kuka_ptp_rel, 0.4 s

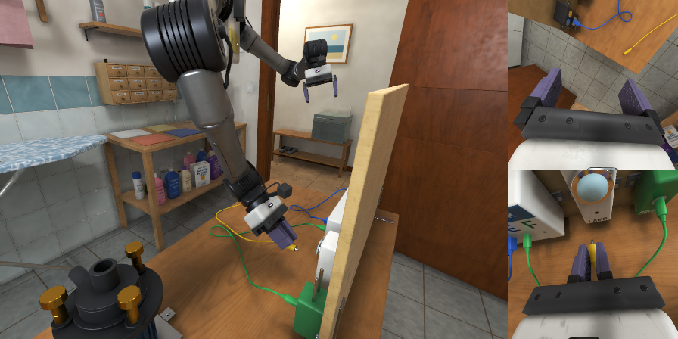R joints 25 68 -101 99 -32 -61 -37, 287 -497 103, 67 -36 -65, -48 -88 0, 12. L joints 56 25 -71 120 -125 87 -20, 422 -2 394, 19 -33 -92, -94 20 -27, 94. Torso joints 580. Base. Camera 232 -956 462, -6 93 -37, 100 7 3

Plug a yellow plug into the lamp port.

R: PTP_REL {A1 1.25, A2 -1.04, A3 1.26, A4 -6.25, A5 0.72, A6 5.36, A7 0.95}
R: GRIP(0.4)
